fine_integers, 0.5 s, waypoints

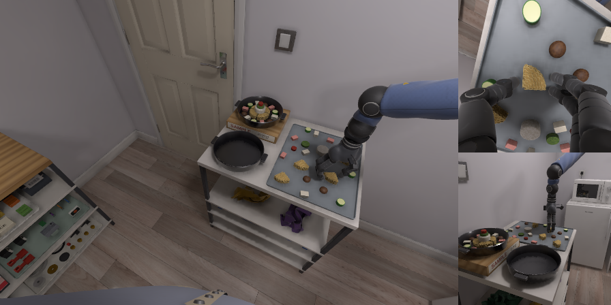R 749 -222 39, 0 -1 -100, -25 97 -1, 59, tips 0 -42 177, 15 40 178, -15 40 178. Camera 132 19 740, 63 22 -75, 32 -95 -1
74922,-22174,3887,-4027,31146,-84,5924,0,-4186,17658,1517,3987,17759,-1517,3988,17759

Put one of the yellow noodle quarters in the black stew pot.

74863,-22150,3081,-4023,31126,-78,5165,0,-3736,17658,1517,3587,17759,-1517,3588,17759
